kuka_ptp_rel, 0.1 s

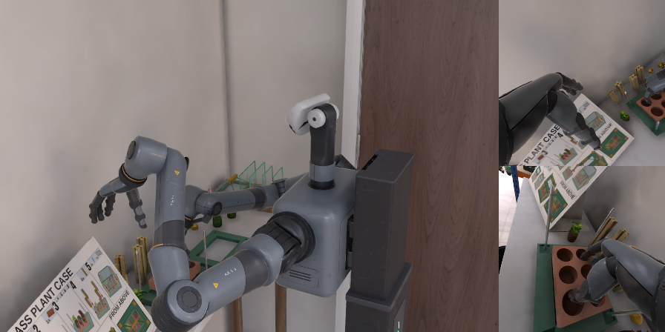R joints 48 34 -53 116 60 -68 24, 467 95 53, -18 10 -98, 52 86 0, 38, tips 16 9 124, 27 81 125, 6 45 64, -14 43 57. L joints 24 85 20 133 88 -99 48, 450 300 332, 0 0 -100, -100 0 0, 96, tips 17 13 122, 29 -106 123, 6 -107 125, -18 -107 121. Torso joints 575. Camera -452 1290 1015, 44 -81 -39, -88 -47 -3

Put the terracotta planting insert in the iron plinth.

R: PTP_REL {A1 -0.40, A2 -0.11, A3 0.11, A4 -0.31, A5 0.26, A6 0.57, A7 -0.35}
R: GRIP(22.3)
